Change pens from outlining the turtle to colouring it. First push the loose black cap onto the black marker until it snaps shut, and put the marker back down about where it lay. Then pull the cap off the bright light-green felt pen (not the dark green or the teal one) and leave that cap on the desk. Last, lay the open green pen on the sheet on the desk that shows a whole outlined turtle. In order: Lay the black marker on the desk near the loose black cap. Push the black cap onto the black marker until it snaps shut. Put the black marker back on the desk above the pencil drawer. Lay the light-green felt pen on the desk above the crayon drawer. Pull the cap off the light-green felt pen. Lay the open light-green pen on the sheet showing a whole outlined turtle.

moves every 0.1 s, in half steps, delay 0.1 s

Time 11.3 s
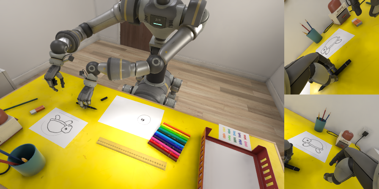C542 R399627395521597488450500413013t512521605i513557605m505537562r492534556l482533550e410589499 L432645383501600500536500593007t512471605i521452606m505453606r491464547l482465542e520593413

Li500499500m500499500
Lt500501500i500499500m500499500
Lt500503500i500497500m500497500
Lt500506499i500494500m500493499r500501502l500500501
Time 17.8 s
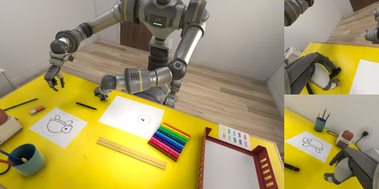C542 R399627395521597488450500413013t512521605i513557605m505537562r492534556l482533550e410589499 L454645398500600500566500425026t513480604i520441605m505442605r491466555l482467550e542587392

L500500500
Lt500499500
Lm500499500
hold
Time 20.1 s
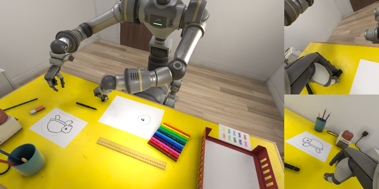C542 R399627395521597488450500413013t512521605i513557605m505537562r492534556l482533550e410589499 L453645398500600500566500425008t513475605i520455606m505453605r491466555l482467550e541587392

L500506500t501485495i499504497m500504498
L500502500t501486496
L500494500500498500500r500500498l501500498
L501480497500496500500r500500498
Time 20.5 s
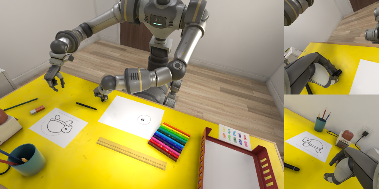C542 R399627395521597488450500413013t512521605i513557605m505537562r492534556l482533550e410589499 L453645398500600500566500425007t513473605i520454605m506453605r492466552l483467548e542587392

L500466496500490500500
L501458493500480500500i498506498m499505498r500500498l500500498
L501462488500472500500
L500470485501468502500
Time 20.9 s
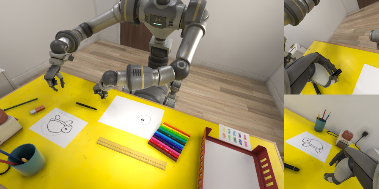C542 R399627395521597488450500413013t512521605i513557605m505537562r492534556l482533550e410589499 L454637397500600500576500435007t513473605i520453606m505453605r492466550l482467546e546584389

L501484482500464500500i499507498r500499498l500499498
L502496479500462500500e523490488
R504502498 L502502479500464500500
R510504498499498498500 L502502479500464500500
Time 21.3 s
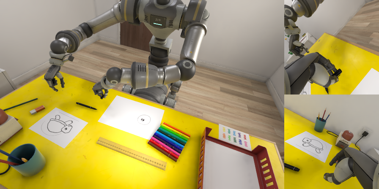C542 R399627395521597488450500413013t512521605i513557605m505537562r492534556l482533550e410589499 L454635392500600500590500457007t513473605i520454606m505453605r492465548l482466544e551582386

R526508495499496492500 L501502482500462500500r500499499l500499499
R549514491495492485500 L500502480500462500500
R565522488494488483500 L502502479500462500500
R572530485496488482500 L502504479500462500500
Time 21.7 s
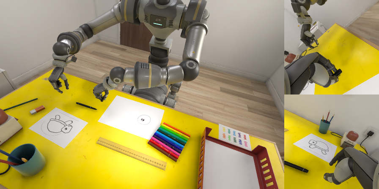C542 R409630393530594487455502411013t512521605i513557605m505537562r492534556l482533550e411591498 L454635388500600499599500484007t513473605i520454606m505453605r492465547l482465543e554582385

R564534482495492485500 L502504479501464502500
R550538484498494490500 L502504479500464500500e505500498
R532534488 L502502479500462500500
R518526492499500498500 L500500480500462500500
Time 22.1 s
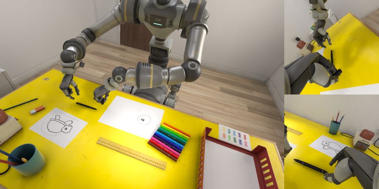C542 R420637390538592487460504409013t512521605i513557605m505537562r492534556l482533550e415597496 L454636384500600499599500511007t513473605i520454606m505453605r492464547l482465543e555583385

R509516496 L502502479500462500500
L501502482500462500500
L501502482500462500500
L500502480500464500500
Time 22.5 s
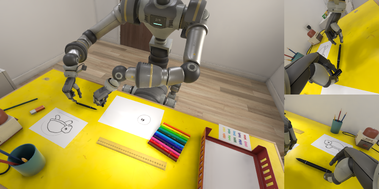C542 R421639389538591486459503409013t512521605i513557605m505537562r492534556l482533550e416598495 L455636380500600500592500539007t513473605i520454606m505453605r492465547l482465543e555586387

L502502479500464500500
L502504479500462500500e490506507
L502502479500462500500
L502502479500462500500t502489497i498507497r500499499
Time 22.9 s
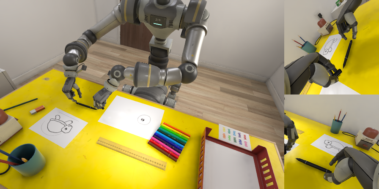C542 R421639389538591486459503409013t512521605i513557605m505537562r492534556l482533550e416598495 L455637375500600500578500562007t513473605i520454606m505453605r492464547l482465543e553587388

L503504481500462500500
L501508482499464498500
L498512486499466498500
L500520489500466500500
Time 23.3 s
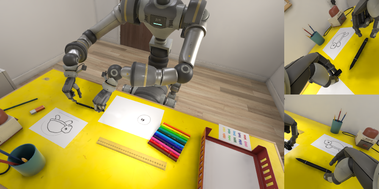C542 R421639389538591486459503409013t512521605i513557605m505537562r492534556l482533550e416598495 L455638371501600500558500581007t513473605i520454605m505453605r492464547l482465543e549590391

L500522496500472500500
L502520499500482500500
L500512500498490501500e493500503
hold
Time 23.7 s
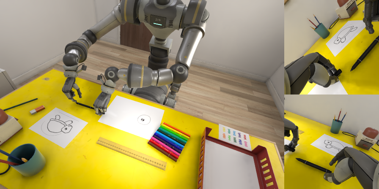C542 R421639389538591486459503409013t512521605i513557605m505537562r492534556l482533550e416598495 L455642371500600500545500589007t513473605i519454605m505453605r492464547l482465543e546592393

hold
hold
R499504498500494500500 L500502504502498499500
R497506497500488500500 L500504509502494499500
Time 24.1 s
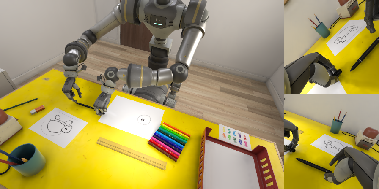C542 R421639389539591487461503408013t512521605i513557605m505537562r492534556l482533550e416598495 L455642371500600500544500590007t513473605i519454605m505453605r492464547l482465543e545592393

R493510494500484500500 L499508512500490500500
R495512494500482500500 L498508514500486500500
R496512495500486500500 L497508519500486500500
R497512497500492500500 L497508517500488500500
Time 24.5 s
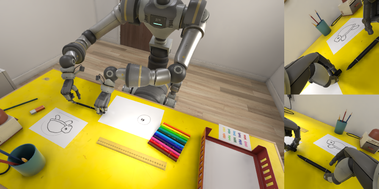C542 R420642388540591491471503404013t512521605i513557605m505537562r492534556l482533550e416598492 L455644374500600500536500593007t513473605i519454605m505453605r492464547l482465543e543593396

R499512498 L493506514500492500500
R502514499 L488504508
R500514500 L487502506
R500512500 L487502506
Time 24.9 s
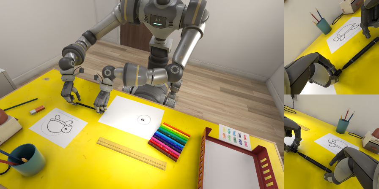C542 R420645388540591492473503404013t512521605i513557605m505537562r492534556l482533550e416599492 L453645376500600500533500594007t513473605i519454605m505453605r492464547l482465543e540594398

R500510500 L489500505
R500508500 L492500501
L496500500
hold
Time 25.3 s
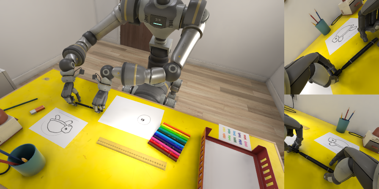C542 R420646388540591491473503404013t512521605i513556605m505537562r492534556l482533550e417599492 L451645377500600500533500594007t513473605i519454605m505453605r492464547l482465543e539594398

Ri500502500
hold
Rt501503500i500500501 Lt501487496i499506498m500505498
Rt500506500i499497501
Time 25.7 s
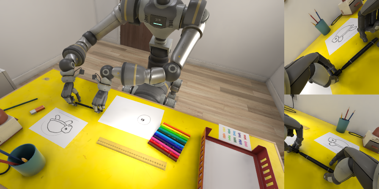C542 R420646388540591491473503404013t512521605i513556605m505537562r492534556l482533550e417599492 L451645377500600500533500594007t513473605i520454606m505453605r492464547l482465543e539594398

hold
Rt500505500i500494500 Lt502487496m500506497
Rt500505500i501493500 Li499507497
Rt500505500i501492500
